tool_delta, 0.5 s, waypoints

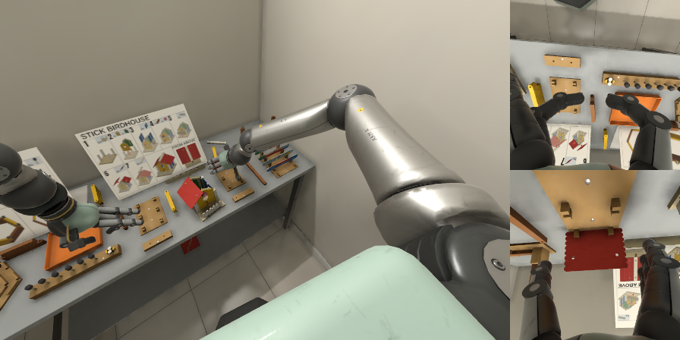R -139 594 593, -38 72 58, -83 0 -55, 126, tips 0 -75 145, 23 74 147, 0 74 147, -23 74 147. L -439 515 208, 0 100 0, -83 0 -56, 28, tips 0 24 129, 23 -103 129, 0 -22 130, -23 -101 131. Base. Camera 679, 0 74 67, 100 0 0

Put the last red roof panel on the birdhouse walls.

R500501549500500500500t500500500i500500500m500500500r500499500 L500500500500500500501t500501500i500501501m500500500r500498498 B500500500
